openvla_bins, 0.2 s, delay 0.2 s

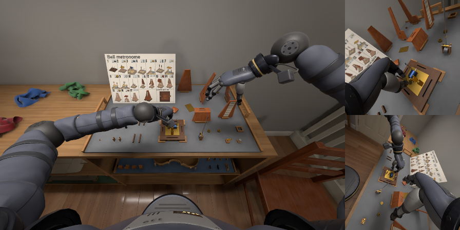R 200 -59 472, 0 64 77, -97 -19 16, 96, tips 15 -12 123, 21 106 124, 4 106 125, -13 107 122, -28 104 102. L -21 42 626, 8 61 79, -50 71 -50, 1, tips 15 -36 125, 16 -58 126, 7 -45 63, -11 -43 56, -22 -42 50. Base. Head 0 50. Camera 1410, 0 -64 -77

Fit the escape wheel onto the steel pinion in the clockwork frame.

128 128 128 128 128 128 255 128 128 128 128 128 128 128 128 128 128 128 128 128 128 128 128 128 128 128 128 128 10 128 131 128 127 125 128 128 128 128 128 128 128 128 128 128 128 128 128 128 128
